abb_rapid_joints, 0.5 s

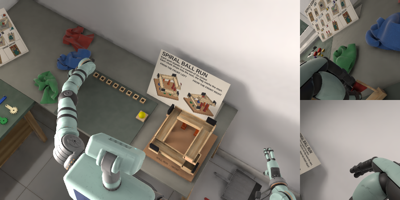R joints 1 67 35 101 126 -69 -13, 458 -462 1133, 50 29 -82, 71 41 58, 81, tips 13 -10 103, 18 89 104, 3 90 105. L joints 57 55 -65 32 81 -90 134, 500 625 811, 0 0 -100, 34 -94 0, 4, tips 13 -31 105, 18 -46 106, 3 -49 106. Torso joints 265. Base. Camera -203 -299 2501, 42 25 -87, 53 -85 1
T_ROB_R: MoveAbsJ [1.4,67.5,35.4,100.9,126.0,-69.0,-13.4], vmax, fine, tool0;
T_ROB_R: g_MoveTo 80.6;
T_ROB_R: Set_thumb [12.6,-10.4,103.3];
T_ROB_R: Set_index [17.8,89.1,104.2];
T_ROB_R: Set_middle [3.4,89.5,105.2];
T_ROB_L: MoveAbsJ [57.4,55.3,-65.4,31.7,81.5,-90.1,133.7], vmax, fine, tool0;
T_ROB_L: g_MoveTo 4.4;
T_ROB_L: Set_thumb [12.9,-30.7,104.9];
T_ROB_L: Set_index [18.0,-46.2,106.2];
T_ROB_L: Set_middle [3.3,-49.0,105.6];
Set_torso [264.5];
Set_base [0.0,0.0,0.0];

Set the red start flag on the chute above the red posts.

T_ROB_R: Set_thumb [12.6,-10.2,103.3];
T_ROB_R: Set_index [17.8,89.0,104.3];
T_ROB_R: Set_middle [3.4,89.4,105.3];
T_ROB_L: MoveAbsJ [57.4,54.7,-65.5,30.6,81.2,-89.4,133.1], vmax, fine, tool0;
T_ROB_L: g_MoveTo 0.0;
T_ROB_L: Set_thumb [13.7,-41.7,101.6];
T_ROB_L: Set_index [17.2,-36.7,103.2];
T_ROB_L: Set_middle [3.2,-43.7,104.3];
Set_base [0.0,-0.1,0.0];
